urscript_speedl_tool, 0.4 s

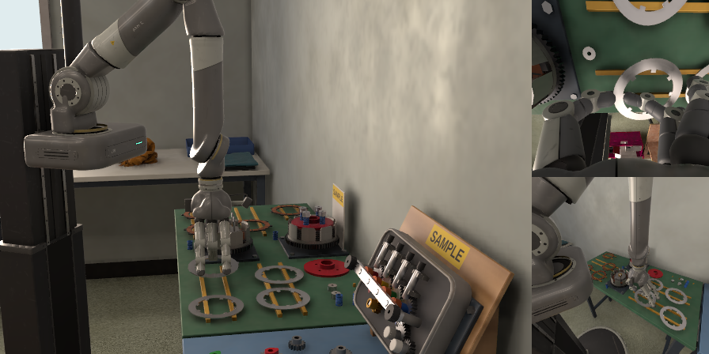R -137 542 1508, 1 100 -3, 10 -3 -99, 11, tips 0 -20 157, 30 112 166, 0 15 161, -30 113 167. Base. Camera 594, 0 22 98, 100 1 0

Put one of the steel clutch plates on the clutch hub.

speedl(in_tool([0.009, -0.047, -0.203, 0.01, 0.01, -0.02]), a=5)
rq_move(254)
set_thumb([0.000, 0.000, 0.000])
set_index([0.000, 0.000, 0.000])
set_middle([0.000, 0.000, 0.000])
set_ring([0.000, 0.000, 0.000])
set_base([0.000, 0.000, 0.000])
